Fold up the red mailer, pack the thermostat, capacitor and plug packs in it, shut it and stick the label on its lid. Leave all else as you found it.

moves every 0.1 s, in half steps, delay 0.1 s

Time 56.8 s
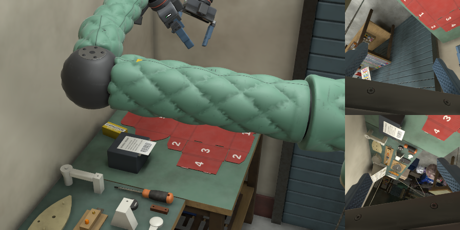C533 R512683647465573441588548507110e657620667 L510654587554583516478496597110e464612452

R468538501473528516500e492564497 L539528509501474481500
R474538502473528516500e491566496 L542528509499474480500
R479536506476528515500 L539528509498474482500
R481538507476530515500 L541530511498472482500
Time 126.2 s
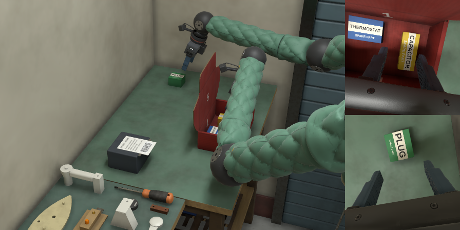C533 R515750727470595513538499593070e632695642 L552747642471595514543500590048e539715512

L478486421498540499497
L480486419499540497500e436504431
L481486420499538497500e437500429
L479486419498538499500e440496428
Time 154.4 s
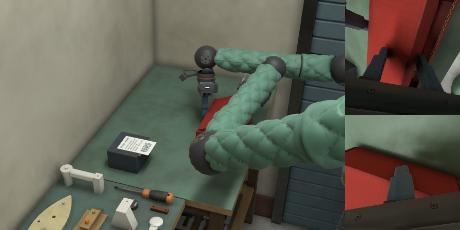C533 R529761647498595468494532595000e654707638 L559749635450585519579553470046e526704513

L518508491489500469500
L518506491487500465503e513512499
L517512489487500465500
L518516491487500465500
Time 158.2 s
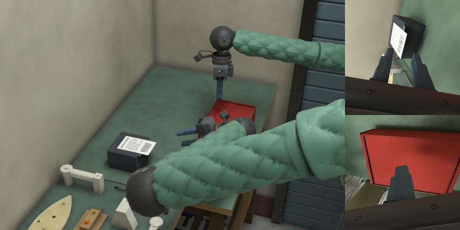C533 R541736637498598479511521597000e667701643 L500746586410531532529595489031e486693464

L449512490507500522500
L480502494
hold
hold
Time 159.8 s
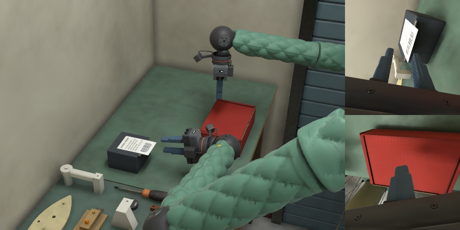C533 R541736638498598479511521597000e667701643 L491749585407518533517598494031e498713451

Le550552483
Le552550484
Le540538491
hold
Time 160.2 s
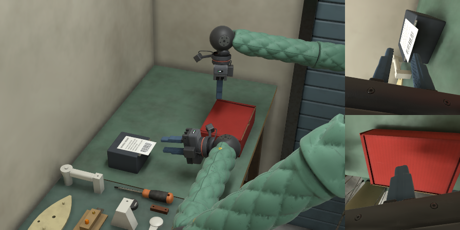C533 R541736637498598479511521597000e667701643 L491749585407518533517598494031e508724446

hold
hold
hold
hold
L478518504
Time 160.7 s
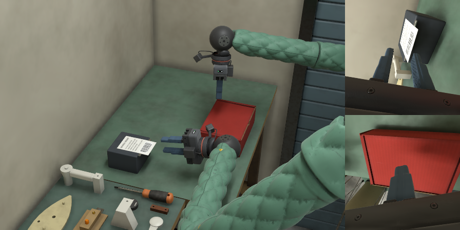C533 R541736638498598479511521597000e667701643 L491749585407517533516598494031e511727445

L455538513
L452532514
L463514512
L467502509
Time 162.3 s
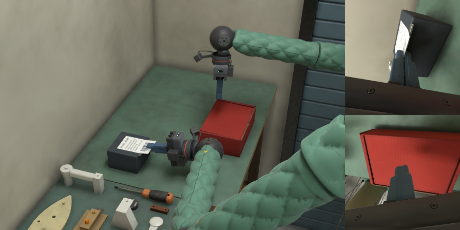C533 R541736638498598479511521597000e667701643 L478755589407517533516599494000e510725448

L521456494e491490506
L541428503e494492516
L558414514e501496532
L572416529502500501500e509498547
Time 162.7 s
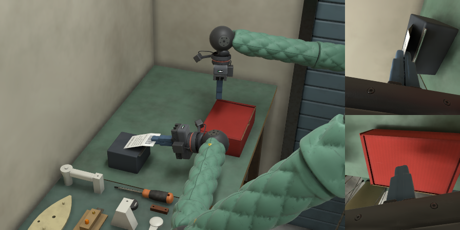C533 R541736637498598479511521597000e667701643 L486742591407518533516598494000e508724449

L582434536e521504559
L597458546e534512571
L600482548501500503500e545518576
L604496550e553520576
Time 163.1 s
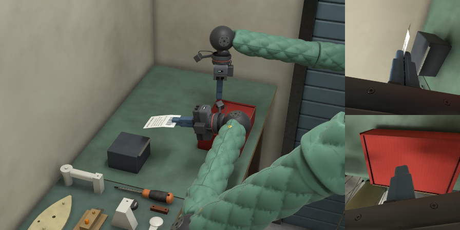C533 R541736638498598479511521597000e667701643 L504734600407517534515599494000e515726462

L606498549e556518578
L605496548502500501500e559514578
L608496551e563512578
L605498551e566508578
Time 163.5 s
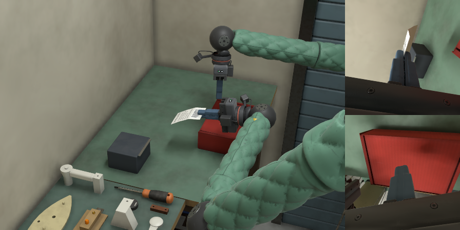C533 R541736638498598479511521597000e667701643 L527733611407515534514599495000e527729477

L605498551e569506577
L606502554501502503500e573504578
L599510554e574502573
L588532559e578500571
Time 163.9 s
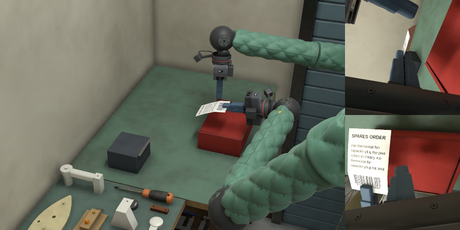C533 R541736638498598479511521597000e667701643 L546734621407514534513599495000e537730488

L570546557e575498564
L543534536
hold
hold
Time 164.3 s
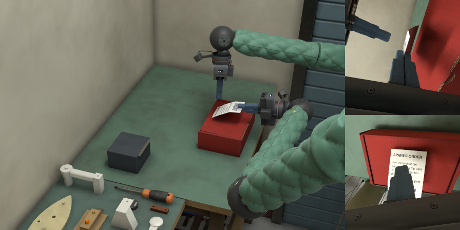C533 R541736638498598479511521597000e667701643 L558742631407514534513599495000e551731500

hold
L499496497
hold
hold
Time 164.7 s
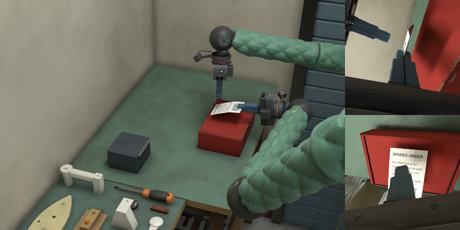C533 R541736637498598479511521597000e667701643 L558742631407514534513599495000e551731500

L503496499
L501496498
hold
hold
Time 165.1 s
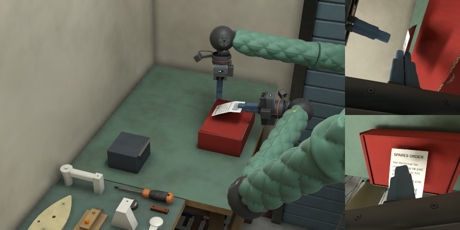C533 R541736638498598479511521597000e667701643 L558742631407514534513599495000e551731500

hold
L502516497
R502502497 L503536495
R501536498 L503538495
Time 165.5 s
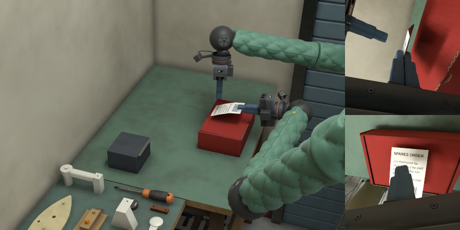C533 R541736637498598479511521597000e667701643 L558744631407514534513599495000e552731500

R499570497 L505528496
R499580497 L505524496
R499566497 L505522496
R500550500502500501500 L502514497
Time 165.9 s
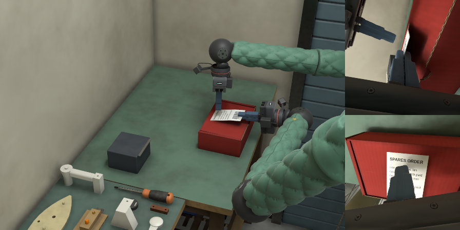C533 R541752638498598479511522597000e668706640 L559752631407514534513599495000e555733499

R499532497 L501502496
R502516497 L501494496
L501490496500500500513
L502492497
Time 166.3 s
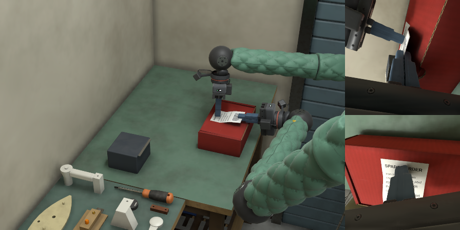C533 R541755638497598479511521597000e668706639 L559752631407514535513599495000e555733498

hold
hold
L502496497
L517492492
L534488484e513500509
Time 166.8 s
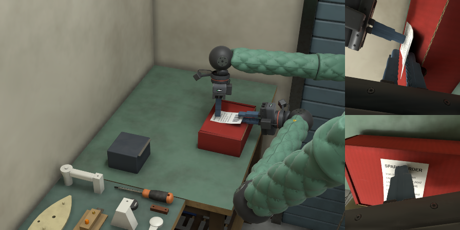C533 R541755638497598479510521597000e668707639 L560752631407514535513599495013e555733499

L549484480e519502508
R502504497 L554480473500500500508e519504503
R513490492 L542472451e522524474
R526478486 L529464428500500500517e536548435
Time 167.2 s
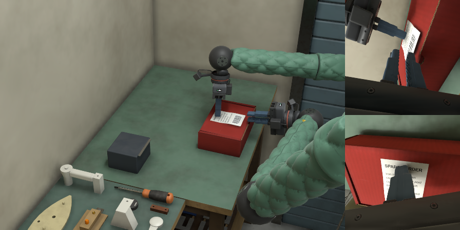C533 R541755638497598479510521597000e668706639 L568749627407514535513599495013e557734498

R542480480 L521462415e557564411
R549490477 L521460415e570560410
R534512484 L513474444e550534447
R513524494 Le522510486
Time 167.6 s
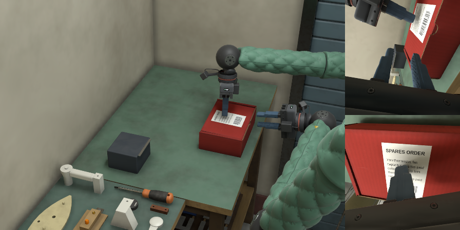C533 R548753635498598479511521597000e676705640 L574742612408515535514599494030e567746481

R500520500 L497500498502498501500
R500506500
R511490495 L498498499
R527476489
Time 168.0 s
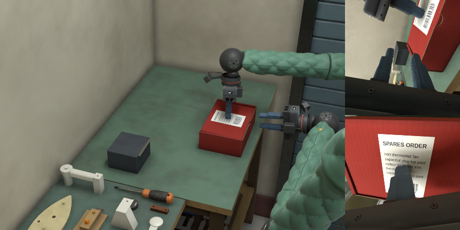C533 R550756634497598479510521597000e677705639 L574741609407514534513599495030e570747478

R544480481
R550492478
R536512483
R513524492
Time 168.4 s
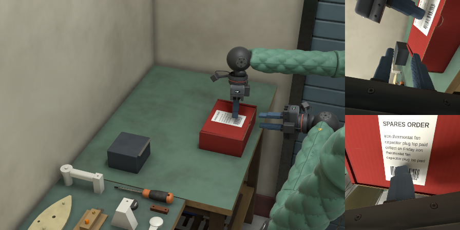C533 R559754631498598479510521597000e686703640 L574741609407514534513599495030e570748478

R499520497
hold
hold
hold
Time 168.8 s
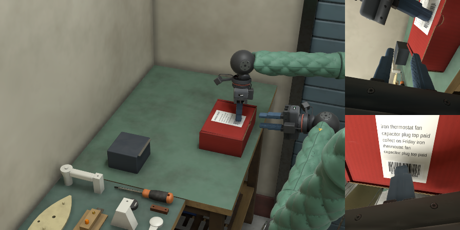C533 R559756631498598479510521597000e686703639 L574741609407514534513599495030e570747478

hold
hold
R500470500 L497490491500500500508
R501434503500500500516 L494482484500500500515
R506420516 L494478479
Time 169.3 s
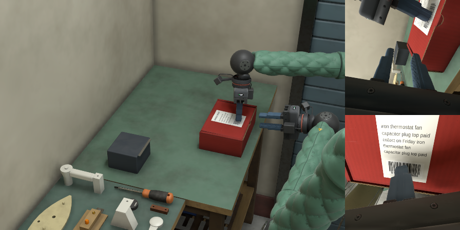C533 R559752631498598479511521597000e686702641 L574741608407514534513599495030e569748477

R513426528500500500538 L497478479502500501522
R521440540 L497478479e501502491
R523448549500500500530 L494478479500500500524e508506488
R522454553 L493480481e507504490
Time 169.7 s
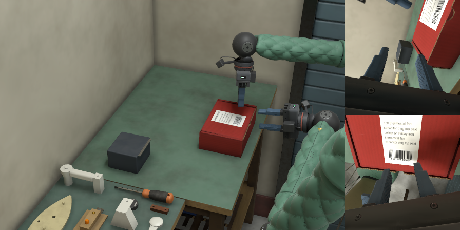C533 R562739638498598479511521597049e689694645 L572736605407514534513599495060e569749474

R519458551 L495482482
R512470532 L496486488
hold
hold
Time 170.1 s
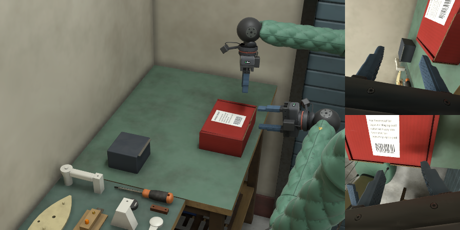C533 R565732647497598479511521597060e691690647 L571734602407514534513599495060e568749472

hold
hold
hold
hold
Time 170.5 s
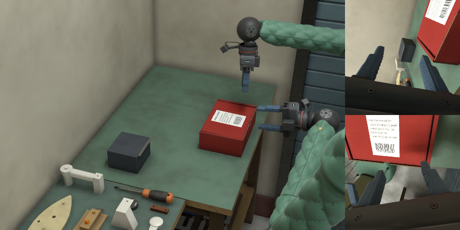C533 R565732647498598479511521597060e691690647 L571734602407514534513599495060e568749472

R502498497
hold
hold
hold
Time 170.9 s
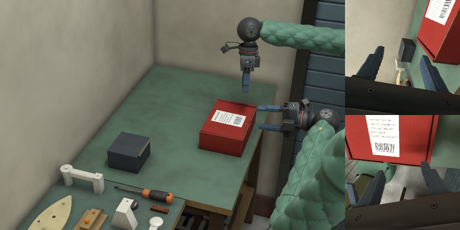C533 R566732647498598479511521597060e692690647 L571734602407514534513599495060e568749472

done
